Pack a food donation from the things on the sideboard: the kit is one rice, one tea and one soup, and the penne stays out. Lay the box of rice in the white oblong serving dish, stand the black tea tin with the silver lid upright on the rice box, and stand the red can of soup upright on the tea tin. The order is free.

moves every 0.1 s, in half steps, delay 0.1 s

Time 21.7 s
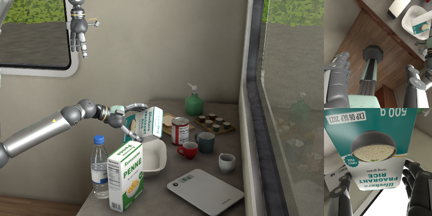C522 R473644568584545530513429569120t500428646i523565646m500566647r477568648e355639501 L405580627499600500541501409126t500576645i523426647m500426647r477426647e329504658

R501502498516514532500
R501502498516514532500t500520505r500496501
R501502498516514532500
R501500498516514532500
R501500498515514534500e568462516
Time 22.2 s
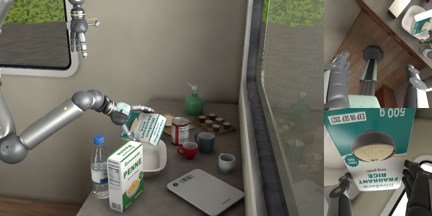C522 R474646568572564527543428555120t500428646i523565646m500566647r477567649e370636508 L406580627499600500541501409126t500576645i523426647m500426647r477426647e329504658

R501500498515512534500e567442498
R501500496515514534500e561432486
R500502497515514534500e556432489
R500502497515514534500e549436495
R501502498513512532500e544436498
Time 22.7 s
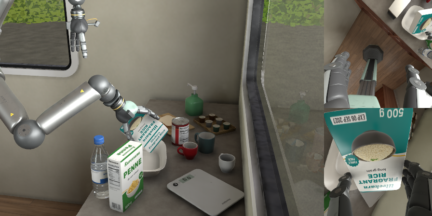C522 R475648567553580529570440540120t500428646i523565646m500566647r477567649e386620506 L405580627499600500541501409126t500576645i523426647m500426647r477426647e328504659

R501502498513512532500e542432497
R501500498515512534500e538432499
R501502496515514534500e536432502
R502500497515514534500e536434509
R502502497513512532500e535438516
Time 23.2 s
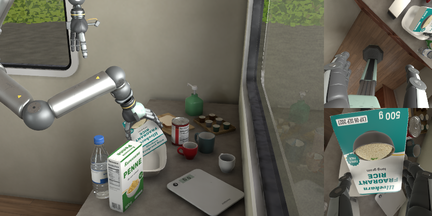C522 R476651567529590533589462524120t500428646i523565646m500566647r477568649e395602506 L405580627499600500541501409126t500576645i523426647m500426647r477426647e328504659

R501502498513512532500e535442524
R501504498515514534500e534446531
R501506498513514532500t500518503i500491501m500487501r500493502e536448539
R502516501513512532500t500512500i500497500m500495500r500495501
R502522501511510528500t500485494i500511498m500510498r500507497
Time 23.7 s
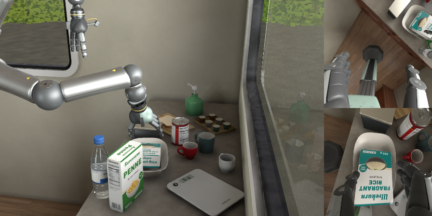C522 R478654566505591542599490510086t500448650i523552648m500552648r477563650e404588514 L405580627499600500541501409126t500576645i523426647m500426647r477426647e328504659

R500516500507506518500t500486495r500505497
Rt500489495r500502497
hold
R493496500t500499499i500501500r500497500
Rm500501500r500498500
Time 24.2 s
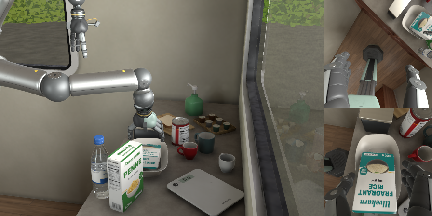C522 R478656566499590545600497507109t500436645i523564646m500563647r477566647e407585519 L405580627499600500541501409126t500576645i523426647m500426647r477426647e328504659

R494498501494502501500t500495500i500504500m500504500r500502500
R494502501489504502500t500492500i500507500m500508500r500506500
R496502499486504502500t500491500i500507500r500508500
R494502498485504504500t500490498i500510498m500510498r500510498
R492502497485504504500t500491497i500511496m500511496r500510496
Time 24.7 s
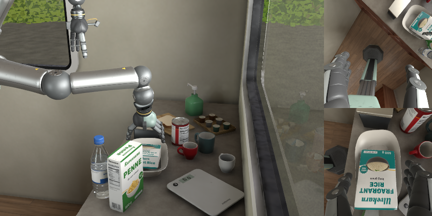C522 R478657565499593536600500504126t500425645i523573646m500572646r477574646e408583521 L405580627499600500541501409126t500576645i523426647m500426647r477426647e329504659

R494502495483504502500t500488494i500512494m500512494r500511494
R494502495483504502500t500489493i500510494m500510494r500509494
R494502495482506504500t500492495i500506496m500506496r500506496
R494504495482506504500
R495504496482504501500
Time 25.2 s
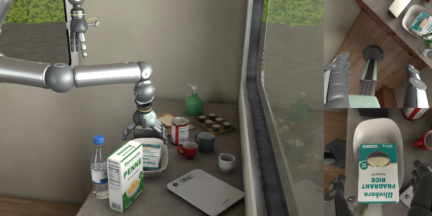C522 R477658563497598521600503499126t500413638i523586639m500585639r477585640e410578526 L405580627499600500541501409126t500576645i523426647m500426647r477426647e328504659

R494506498482504501500
R492508497482504504500e512482541
R492516497483504502500e512486541 Le506504495
R494522495486504502500e510498537
R493536500490504503500e508504536
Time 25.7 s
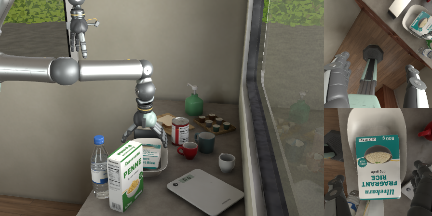C522 R477662561496600506600504495126t500412637i523586639m500586639r477586639e412575533 L405580627499600500541500409126t500576645i523426647m500426647r477426647e328504659

R493548500494502501500e507514528 Le506508495
R494540501e504512515
R494530501498500499500e501508516
R492520501e504510515 L494502501
hold
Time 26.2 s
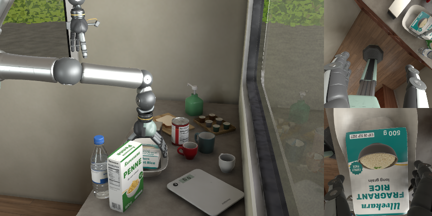C522 R476672561495600502600505494126t500412637i523586639m500586639r477586639e413577536 L405580627499600500541501409126t500576645i523426647m500426647r477426647e329504659

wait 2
Rt500502501i500499501m500498501r500498501
Rt500506504i500495504m500495504r500495504
Rt500509506i500492506m500492506r500492506
Rt500511506i500489506m500490506r500490506
Rt500512505i500488504m500488504r500488504
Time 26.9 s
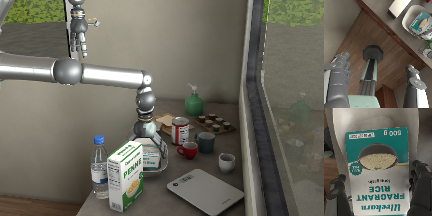C522 R477672561495600502600505494126t500418641i523581643m500581643r477581643e413577536 L405580627499600500541501409126t500576645i523426647m500426647r477426647e329504659

Rt500510503i500488502m500488502r500497501
hold
Rt500494497i500499500m500499500r500497501
Rt500499501i500495502m500496502r500489504
Rt500510504i500491503m500491503r500485504
